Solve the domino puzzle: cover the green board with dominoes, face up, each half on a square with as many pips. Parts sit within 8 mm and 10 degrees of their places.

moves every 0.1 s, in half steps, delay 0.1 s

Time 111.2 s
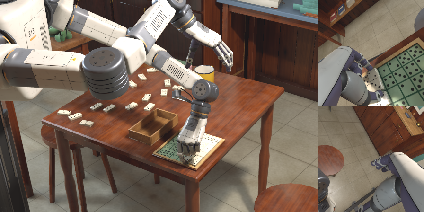C529 R528652580500600500599500486096t515488623i521606624m504606625r487607622l472604602e463623512 L513738590504600506555492583030t515485624i515425625m506455563r490457556l478458551e471666659

L503500499t500503500i500497500
Lt500505500i500495500
Lt500506500i500492500m500501505r500502504l501502503
Lt500502500i500494500m500501506r500501503l500501503
Li500498500m500500506r500502507l501502505
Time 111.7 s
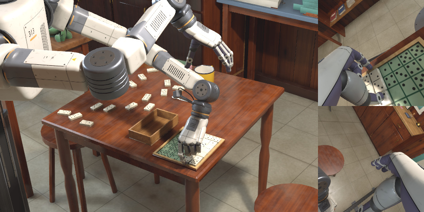C529 R528652580500600500599500486096t515488623i521606624m504606625r487607622l472604602e463623512 L513738590504600506555492583038t515490624i515419626m506456564r490457557l478459551e471665658

L500498500m500500506r500501504l500501503
L500494500m500500505r500500504
L500488500m500500504r500500502l500500502
L499478502m500500502r500500502
L497474510499498502500r500500502
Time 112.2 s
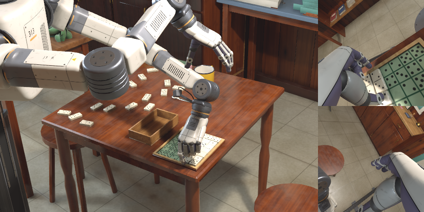C529 R528652580500600500599500486096t515488623i521606624m504606625r487607622l472604602e463623512 L513736590504600506555492583039t515490624i515417626m506456573r490459564l478460557e472665659

L491472527r500500502l500500502e500486544
L482478552497498501500r500501501e493488569
L473482579497496501500r500501501e481492595
L464490599496496502500l501500501e468496609
L457496612
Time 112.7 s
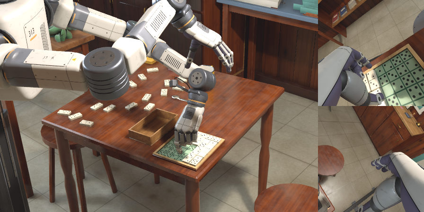C529 R528652580500600500599500486096t515488623i521606624m504606625r487607622l472604602e463623512 L510731599504600505554494584039t515490624i515417626m506456574r490460566l478460559e470663672

L456498618498498503500
L457498616498496503500
L459496617
L457494616499498502500e442472591
L458494614499498502500e438470585
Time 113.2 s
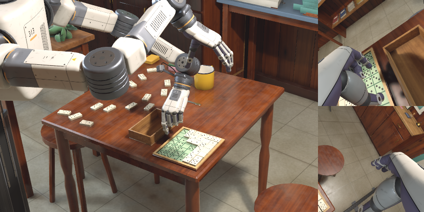C529 R528652580500600500599500486096t515488623i521606624m504606625r487607622l472604602e463623512 L499730628502600503551496586039t515490624i515417626m506456574r490460566l479461560e457660699

L457496616496496502500e438468577
L457500616e434466571
L459500617499496502500
L459504617499496502500
L457508616
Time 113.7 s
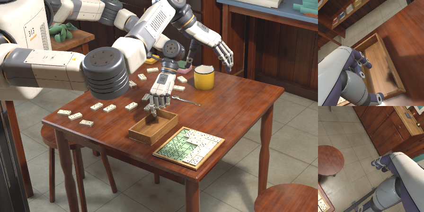C529 R528652580500600500599500486096t515488623i521606624m504606625r487607622l472604602e463623512 L488729657501600501549498587039t515490624i515417626m506456574r490460566l479461560e441652718

L462516607498498503500
L468522592496498502500
L476524567497496501500
L484526544499496502500
L492520523
